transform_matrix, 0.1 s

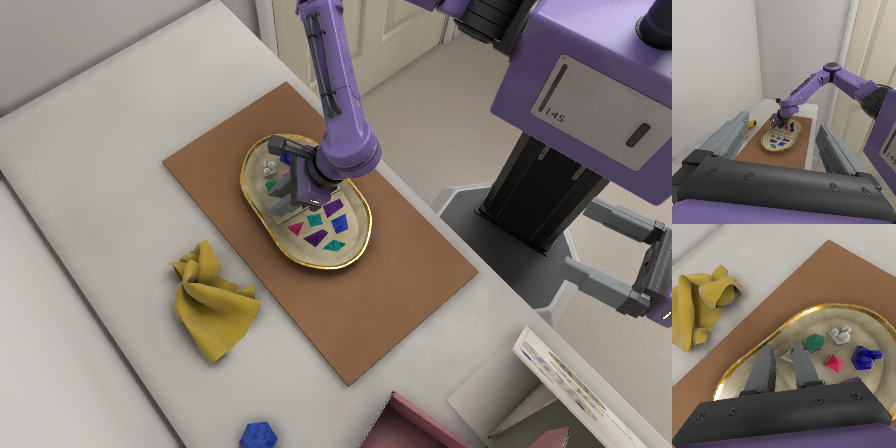R 491 -376 56, 38 -46 -80, -77 -64 1, 27. L 411 56 336, 7 -99 -7, -98 -6 -18, 94. Camera 799 -31 928, -35 -25 -91, -60 80 1
right matrix: 0.516 -0.767 0.382 0.491 -0.611 -0.642 -0.462 -0.376 0.600 0.005 -0.800 0.056; gripper: 0.027
left matrix: -0.175 -0.982 0.071 0.411 -0.082 -0.058 -0.995 0.056 0.981 -0.180 -0.070 0.336; gripper: 0.094

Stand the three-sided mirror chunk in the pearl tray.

right matrix: 0.516 -0.767 0.381 0.474 -0.611 -0.641 -0.464 -0.341 0.600 0.007 -0.800 0.103
left matrix: -0.175 -0.982 0.071 0.410 -0.081 -0.058 -0.995 0.056 0.981 -0.180 -0.070 0.336
